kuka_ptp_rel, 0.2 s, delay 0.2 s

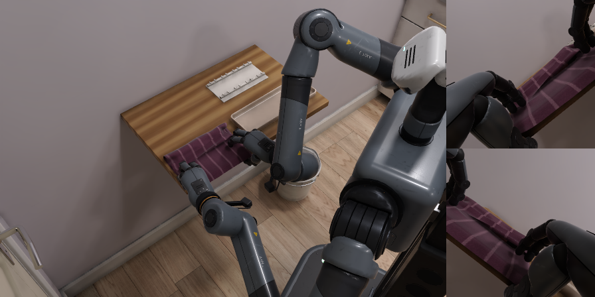R joints 119 14 -115 116 -130 97 -30, 462 0 852, 57 -13 -81, 79 -20 58, 49, tips 16 14 124, 27 79 124, 6 80 125, -13 40 67. L joints -7 56 -25 130 5 -24 41, 525 160 849, 51 -27 -81, -71 39 -58, 50, tips 16 -13 124, 27 -79 125, 6 -80 125, -13 -40 66. Torso joints 557. Base. Camera 61 722 1887, 34 -53 -78, -85 -52 -1

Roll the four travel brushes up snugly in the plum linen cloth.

R: PTP_REL {A1 0.18, A2 0.07, A3 0.23, A4 0.29, A5 0.23, A6 0.19, A7 0.03}
R: GRIP(36.4)
R: SET_thumb({thumb_x -0.4, thumb_y -3.2, thumb_z -0.9})
R: SET_index({index_x -0.3, index_y -3.5, index_z 0.0})
R: SET_middle({middle_x 0.0, middle_y -4.2, middle_z 0.0})
L: PTP_REL {A1 -0.33, A2 0.31, A3 0.30, A4 0.36, A5 0.12, A6 -0.01, A7 0.09}
L: GRIP(35.2)
L: SET_thumb({thumb_x 0.0, thumb_y -2.8, thumb_z 0.0})
L: SET_index({index_x -0.3, index_y 4.1, index_z 0.0})
L: SET_middle({middle_x 0.0, middle_y 4.2, middle_z 0.0})
